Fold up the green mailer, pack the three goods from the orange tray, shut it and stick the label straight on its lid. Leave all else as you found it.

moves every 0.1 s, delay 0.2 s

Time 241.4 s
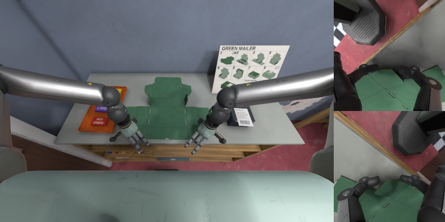C557 R549658309493600494428491431041t500471629i523603629m500529631r477603629e616547306 L456659311506600494430508571041t500529629i523398629m500471631r477397629e389548307 E500557

R490501498 L511502498
R488501499 L512502498
R489501500t500500501 L511502499t500501502
R492500499 L508502499
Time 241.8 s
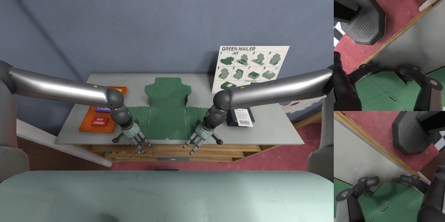C557 R547661310493600495428491431042t500469628i523603629m500529631r477603629e614550308 L458661311506600495429508570042t500530628i523398629m500471631r477397629e391550310 E500557

R497500499 L504502498
hold
Rt500500502
R498499499 L502501498499501499500t500501503
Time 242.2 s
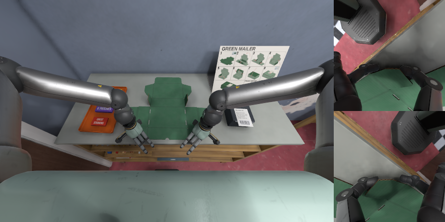C557 R544661310493600495428492431042t500469628i523603629m500529631r477603629e611550310 L461661311506600495429507570042t500531628i523398629m500471631r477397629e394551311 E500557

R494494498500498500500 L507496498499503499500
R489488498500496500500 L512489498499504499500
R489484498500494500500 L512484497499506499500t500500501
R490483497500492500500t500501499 L510482497500509500500t500499499
